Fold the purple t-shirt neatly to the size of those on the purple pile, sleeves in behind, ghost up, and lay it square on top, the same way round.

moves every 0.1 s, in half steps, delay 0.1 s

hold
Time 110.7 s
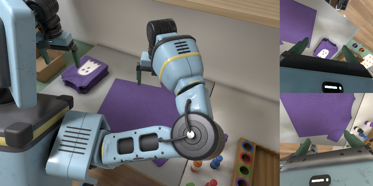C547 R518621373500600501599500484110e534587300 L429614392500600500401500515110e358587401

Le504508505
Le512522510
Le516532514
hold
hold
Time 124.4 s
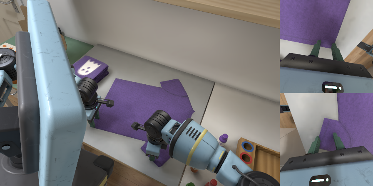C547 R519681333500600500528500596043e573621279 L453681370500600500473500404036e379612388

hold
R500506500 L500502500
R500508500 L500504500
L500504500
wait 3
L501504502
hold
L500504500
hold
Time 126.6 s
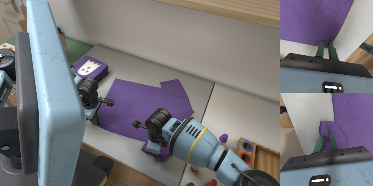C547 R519681335500600500528500596019e573621280 L453681372500600501473501404015e379613388

R503508510e499494503 L502504508e502496499
R504508507500500500495 L501504506500500500497
R504508507 L502504508
R504508507500500500497 L504504507500500500497
R503508510 L504506507
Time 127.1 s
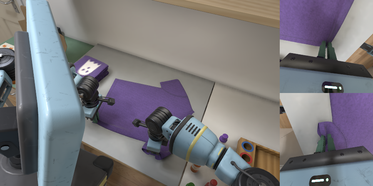C547 R520681337500600500528500596005e572620281 L453681373500600500473500404003e379612388

R502508508500500500503 L502506508500500500504
R504508507
R503508505500500500495 L503504505500500500495
hold
hold
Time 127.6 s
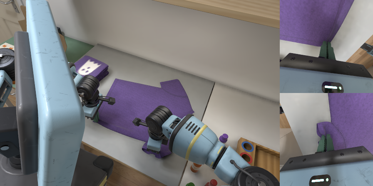C547 R520681338500600499528501596003e572620282 L454681373500600500473500404002e380612388

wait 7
R502494504 L502498504
R503478505 L502492504
R504470509 L500488504
R503468510 L499486503
R503468514 L500486504
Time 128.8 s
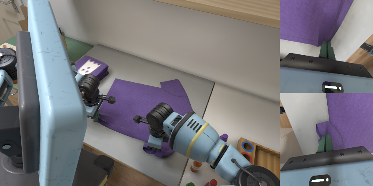C547 R521677339500600500528501596002e572618282 L454680374500600500473500404002e379612387

R505466520 L504488507
R507466523 L503488510
R509466527 L503488510
R509468531 L503488510
R510468535 L503488512
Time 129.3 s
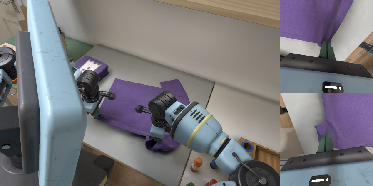C547 R522668344499600499528501596002e570615285 L454676376500600500473500404002e379610387

R510468539502500499500e487478520 L504488513
R511470541 L504488513
R513472545 L503488516
R513476549 L504490518
R516484555 L505494520
